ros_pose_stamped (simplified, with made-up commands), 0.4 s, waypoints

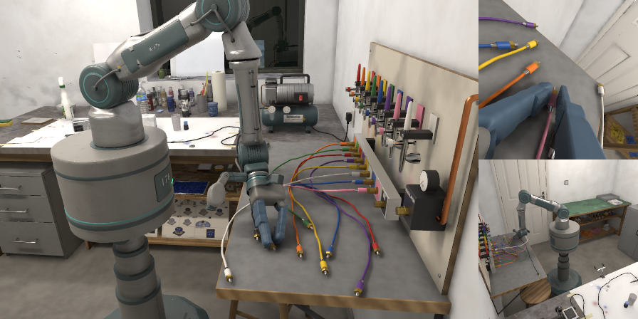R 506 -277 869, 22 -80 -56, -90 -39 21, 12. Base. Camera 545 -966 1363, -14 91 -38, 99 13 -4
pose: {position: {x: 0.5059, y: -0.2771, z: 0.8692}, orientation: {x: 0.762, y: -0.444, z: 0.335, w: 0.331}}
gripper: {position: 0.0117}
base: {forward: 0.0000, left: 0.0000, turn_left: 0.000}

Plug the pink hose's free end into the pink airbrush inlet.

pose: {position: {x: 0.5066, y: -0.2764, z: 0.8878}, orientation: {x: 0.771, y: -0.432, z: 0.334, w: 0.326}}
gripper: {position: 0.0081}
base: {forward: -0.0001, left: 0.0000, turn_left: 0.000}
